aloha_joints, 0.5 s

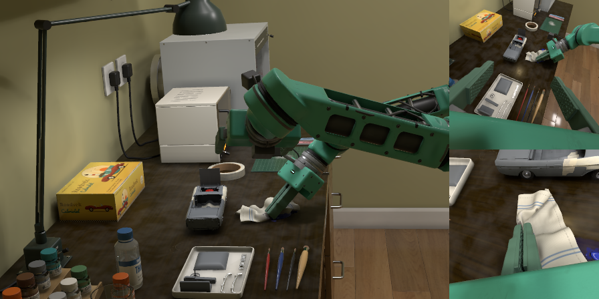R joints -6 -44 44 76 36 -41 155, 434 -127 6, 64 32 -70, 45 -90 0, 2. L joints 16 -28 42 96 101 -120 141, 422 143 252, 28 -81 -51, -96 -26 -12, 104. Torso joints 506. Base. Camera 258 1302 606, 17 -94 -29, -98 -16 -7
[0.283, -0.484, 0.725, 1.668, 1.758, -2.094, 2.463, 1.00, -0.111, -0.774, 0.771, 1.335, 0.628, -0.709, 2.704, 0.02, 0.506, 0.000, 0.000, 0.000]

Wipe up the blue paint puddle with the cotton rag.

[0.283, -0.484, 0.725, 1.668, 1.759, -2.095, 2.463, 1.00, -0.149, -0.765, 0.770, 1.328, 0.634, -0.706, 2.699, 0.05, 0.506, 0.000, 0.000, 0.000]
